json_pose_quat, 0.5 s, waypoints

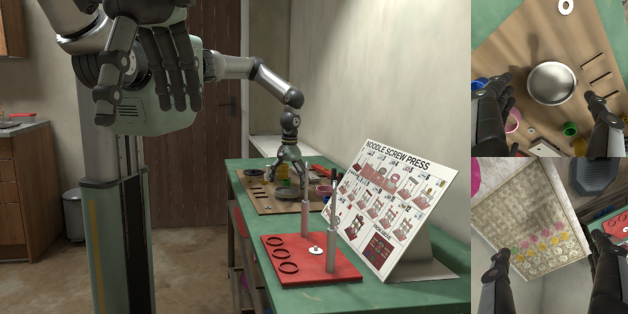R 376 -545 440, 0 0 -100, 0 100 0, 126, tips 0 -75 145, 23 74 147, 0 74 147, -23 74 147. L 362 398 76, -1 0 -100, -98 21 1, 117, tips 0 68 145, 23 -66 147, 0 -66 146, -23 -66 147. Base. Camera 599 -893 469, -32 92 -22, 94 33 -1
{"right": {"position": [0.376, -0.545, 0.440], "rotation": [0.001, 0.000, -1.000, 0.000], "gripper": 0.126, "thumb": [0.000, -0.075, 0.145], "index": [0.023, 0.074, 0.147], "middle": [0.000, 0.074, 0.147], "ring": [-0.023, 0.074, 0.147]}, "left": {"position": [0.362, 0.398, 0.076], "rotation": [0.004, 0.627, -0.779, -0.004], "gripper": 0.117, "thumb": [0.000, 0.068, 0.145], "index": [0.023, -0.066, 0.147], "middle": [0.000, -0.066, 0.146], "ring": [-0.023, -0.066, 0.147]}, "base": [0.000, 0.000, 0.000]}

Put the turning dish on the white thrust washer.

{"right": {"position": [0.376, -0.545, 0.441]}, "left": {"position": [0.360, 0.401, 0.054], "gripper": 0.116, "index": [0.023, -0.066, 0.146], "ring": [-0.023, -0.066, 0.146]}}
